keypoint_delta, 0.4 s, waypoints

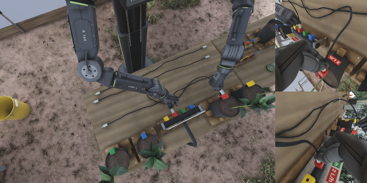R 179 734 118, 18 70 -69, 90 17 41, 0, tips 16 31 105, 15 44 106, 5 38 53, -9 35 47, -18 35 43. L 421 655 203, 59 63 -50, 81 -46 37, 0, tips 17 -30 105, 15 -43 106, 6 -38 53, -9 -35 47, -18 -35 43. Base. Camera 809, -2 96 28, 100 2 0

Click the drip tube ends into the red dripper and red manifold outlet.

R501501495497497497505499500t497499497i500503499m500499506r500499503l500499503 L502501496504496500497500497t497500498i499496499m500500505r500500505l501501504 B501500500
